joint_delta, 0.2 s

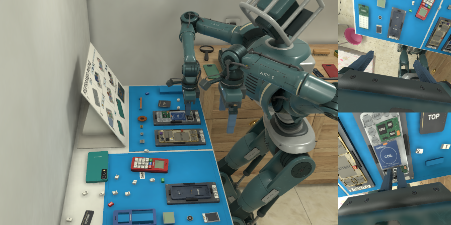R joints 93 41 -110 128 -99 75 -90, 328 -131 39, 0 0 -100, -3 -100 0, 13. L joints 10 121 20 125 133 -94 40, 277 311 319, 0 0 -100, 0 -100 0, 110. Torso joints 350. Base. Camera 556 1293 1032, -8 -82 -57, -100 8 3

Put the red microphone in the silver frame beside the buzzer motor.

R490465524476512513665500 B500500500
